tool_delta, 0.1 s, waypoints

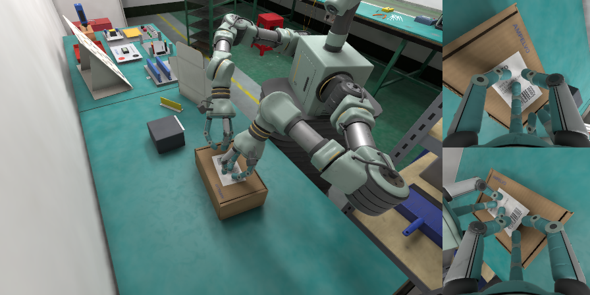R 15 525 508, 3 76 -65, -34 62 71, 23, tips 0 -19 147, 17 10 146, -18 10 148. L 44 553 427, -44 88 -17, -81 -48 -33, 19, tips 0 19 146, 15 -10 146, -15 -8 146. Base. Camera 655, 2 72 69, 100 -3 0

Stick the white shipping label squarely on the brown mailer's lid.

R521540425500500501499t500500500i500500500m501500500 L501496507502500500521t500500500i510496504m486485505 B500500500
